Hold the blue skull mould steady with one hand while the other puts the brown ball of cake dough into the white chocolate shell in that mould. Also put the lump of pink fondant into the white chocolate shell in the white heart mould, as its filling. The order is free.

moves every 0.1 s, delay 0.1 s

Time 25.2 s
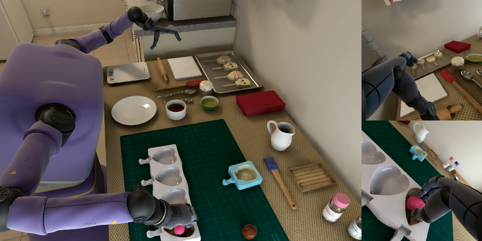C543 R499683337500600500596500529036t517514606i526566607m507566607e404632319 L481652548526591469405518473083t517531591i526387592m507387592e395658592

R516469512
R529479520
R538491526
R542498529
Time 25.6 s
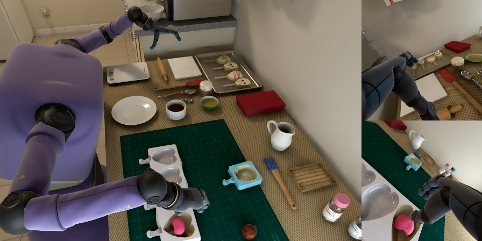C543 R511673345499600500596500529043t517511606i526570607m507570607e418640320 L481652548526591469405518473083t517531591i526387592m507387592e395658592

R542498529
R542498530e556533526
R542498530e553522531
R542497530500499499500e549514534
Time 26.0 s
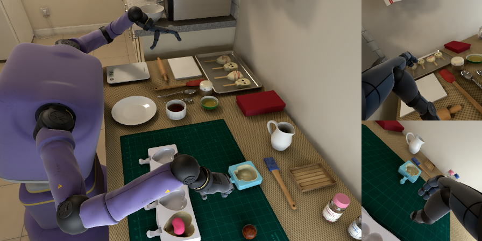C543 R528673356499600501596500529043t517511606i526570607m507570607e435652327 L481652548526591469405518473083t517531591i526387592m507387592e395658592

R542498529
R542499529 L499499500
R542498529
R538498527
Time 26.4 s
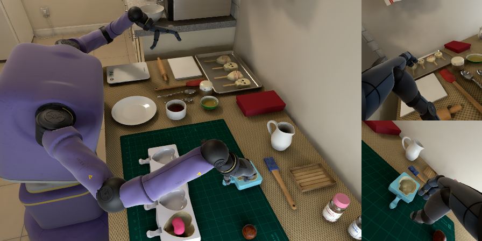C543 R546673369499600501596500530043t517511606i526570607m507570607e455656342 L481652548526591469405518473083t517531591i526387592m507387592e395658592

R532498523
R519499513
hold
hold
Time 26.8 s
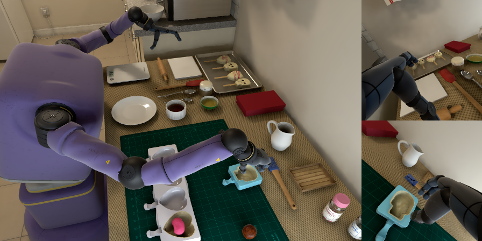C543 R558673378500600500596500530043t517511606i526570607m507570607e467653358 L481652548526591468405518473083t517531591i526387592m507387592e395658592

R498498499500499500500
hold
hold
R498499500
hold
